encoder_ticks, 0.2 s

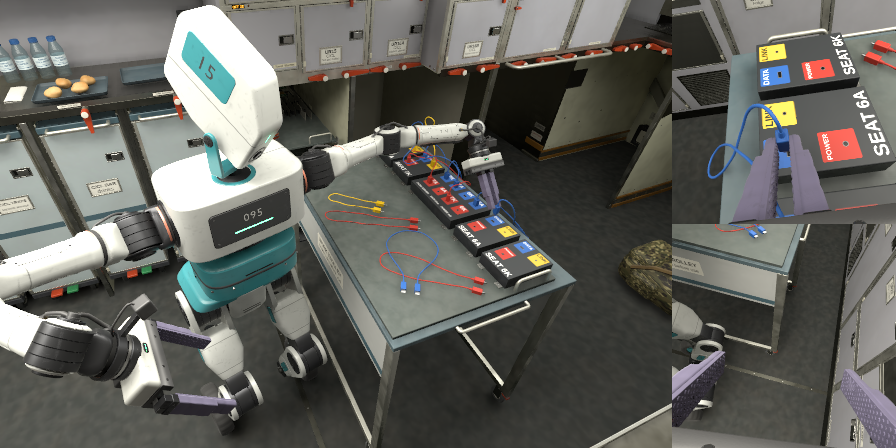R joints 136 68 -119 100 -40 78 126, 429 -228 1068, 6 63 -78, 99 -10 0, 128. L joints 114 104 -104 40 -58 82 -79, 295 782 908, 68 -16 -72, -23 -97 0, 13. Torso joints 291. Base. Camera 858 -284 1728, -62 45 -64, 59 81 1
3594,2817,696,3191,1592,2931,3479,128,3341,3229,868,2507,1390,2977,1153,13,291,0,0,2048

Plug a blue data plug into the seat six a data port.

3594,2817,696,3191,1592,2931,3479,128,3341,3229,864,2509,1392,2974,1153,0,291,0,0,2048
